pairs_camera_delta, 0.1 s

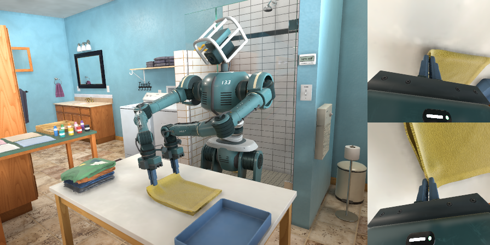R -135 273 1130, 18 98 10, 77 -7 -64, 4. L -39 245 1256, 18 98 10, 76 -7 -64, 4. Base. Camera 1382, -5 -98 -20

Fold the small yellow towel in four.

R: position x=+1 y=-3 z=-2 rotation rx=-0.2 ry=-0.1 rz=+0.3 grip=-1 | L: position x=+1 y=-3 z=-2 rotation rx=+0.1 ry=+0.0 rz=+0.2 grip=-4 | base forward=+0 left=+0 turn_left=+0.0
